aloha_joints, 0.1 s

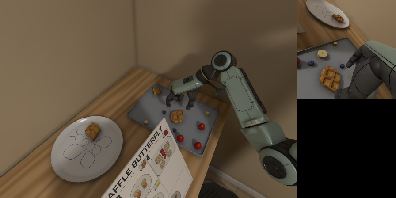R joints 12 3 111 34 -96 -52, 513 35 67, -4 3 -100, 63 77 0, 44, tips 19 13 149, 19 100 150, 8 52 89, -13 48 79. Torso joints 727. Base. Camera 217 390 593, 57 -36 -74, -52 -85 2
[0.206, 0.058, 1.942, 0.591, -1.683, -0.909, 0.38, 0.019, 0.013, 0.149, 0.019, 0.100, 0.150, 0.008, 0.052, 0.089, -0.013, 0.048, 0.079, 0.727, 0.000, 0.000, 0.000]

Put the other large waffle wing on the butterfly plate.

[0.186, 0.015, 1.952, 0.583, -1.646, -0.912, 0.38, 0.019, 0.013, 0.149, 0.019, 0.100, 0.149, 0.008, 0.052, 0.089, -0.013, 0.048, 0.079, 0.727, 0.000, 0.000, 0.000]
